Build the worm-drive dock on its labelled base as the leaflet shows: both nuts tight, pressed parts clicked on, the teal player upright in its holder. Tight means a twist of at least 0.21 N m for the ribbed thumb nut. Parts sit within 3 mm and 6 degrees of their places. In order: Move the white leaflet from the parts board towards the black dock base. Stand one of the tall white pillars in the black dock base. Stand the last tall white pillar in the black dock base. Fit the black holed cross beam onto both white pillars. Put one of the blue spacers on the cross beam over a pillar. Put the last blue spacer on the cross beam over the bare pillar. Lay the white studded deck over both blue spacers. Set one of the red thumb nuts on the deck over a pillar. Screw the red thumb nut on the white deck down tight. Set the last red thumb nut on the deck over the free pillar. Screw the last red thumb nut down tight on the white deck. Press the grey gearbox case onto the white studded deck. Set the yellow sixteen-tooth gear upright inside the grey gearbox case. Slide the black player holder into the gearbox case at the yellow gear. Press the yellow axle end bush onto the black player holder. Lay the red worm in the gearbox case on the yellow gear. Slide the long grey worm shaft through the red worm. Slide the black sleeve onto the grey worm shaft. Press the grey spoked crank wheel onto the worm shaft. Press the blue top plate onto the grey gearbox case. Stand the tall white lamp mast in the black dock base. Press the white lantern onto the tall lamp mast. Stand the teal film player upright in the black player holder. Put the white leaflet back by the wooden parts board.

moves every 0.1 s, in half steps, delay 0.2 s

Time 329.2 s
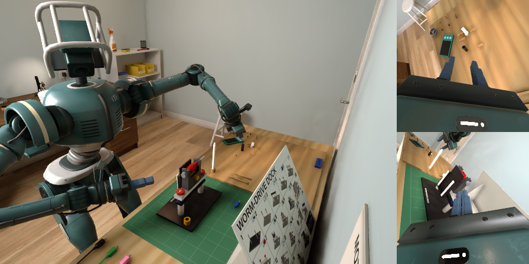C525 R466617411591498542520415451000e352609350 L555625516535572560549541423038e499563544

L531560546490460441500e505550509
L521552528491468450500
L511538515491476464500
L504520506495488481500
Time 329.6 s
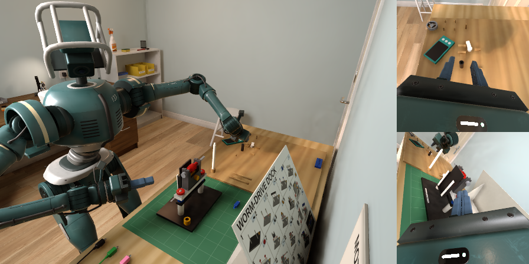C525 R466617411591498541520415451000e352609350 L561636526542561567579512440038e500572546

L502506501499496493500
hold
hold
hold
